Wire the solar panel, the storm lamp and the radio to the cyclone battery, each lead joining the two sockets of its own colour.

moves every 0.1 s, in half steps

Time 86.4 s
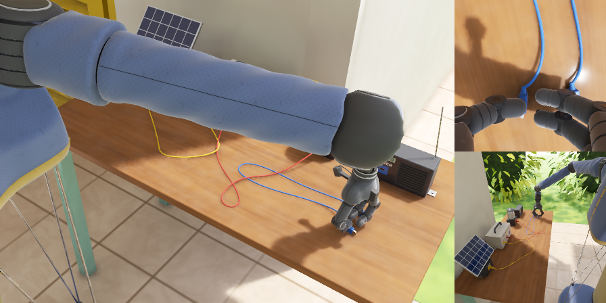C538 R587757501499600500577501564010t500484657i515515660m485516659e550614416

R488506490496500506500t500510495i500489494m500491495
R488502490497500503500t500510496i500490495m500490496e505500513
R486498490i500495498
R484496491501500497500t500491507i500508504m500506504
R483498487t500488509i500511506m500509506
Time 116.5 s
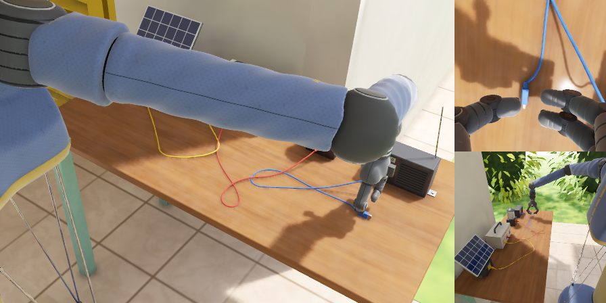C538 R598750515500600501554499584023t500477659i515522660m485522660e552619426

hold
R497494499500500500500
R498496501t500503500i500496500m500497500
R501506502t500505500i500495500m500495500
R503516501500502500500i500495500m500495500
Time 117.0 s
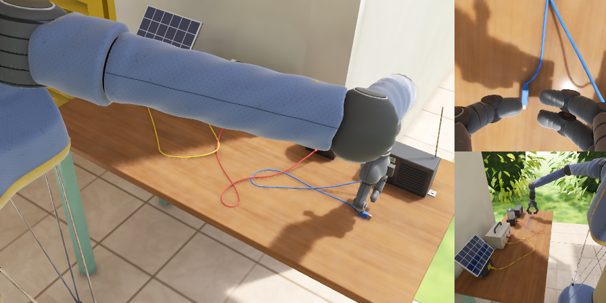C538 R598751515500600500554500584018t500479659i515519660m485519660e552619427

R504522501t500504500i500495500m500495500
R503522501500502500500t500503500
R498516501t500500499i500498499m500499499
Rt500506496i500494497m500494497
R497500499t500500499i500498499m500499499
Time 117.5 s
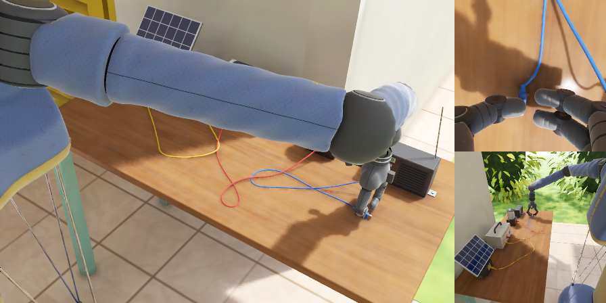C538 R599756515500600500555500583009t500483658i515514659m485514659e552622429

R497504499t500505497i500495498m500495498
R494506496496500501500t500499502i500502502m500502502
R493502492495500504500
R490498489495500504500e502502518
R491500486494500502500t500497503e500498513
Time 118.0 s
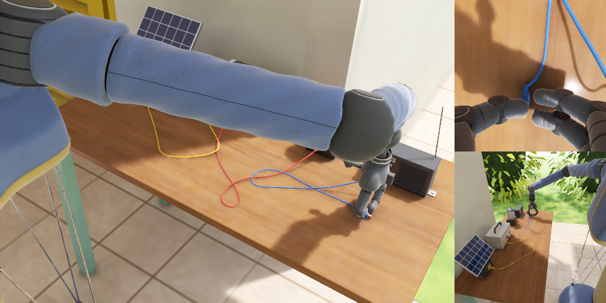C538 R598757514498600497555503583005t500487656i515513660m485514660e552622431

R490498484i500501500
R488498485502500499500t500497504
R488500483t500497504
R488500483500500500500t500497503
R489500487489500506500t500499500
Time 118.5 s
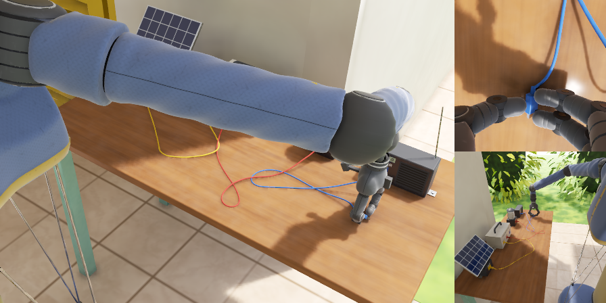C538 R596758510498600497555504583009t500483660i515514660m485514660e552621428

R490500489481500511500t500501499
R492498495483500511500t500502498
hold
hold
hold
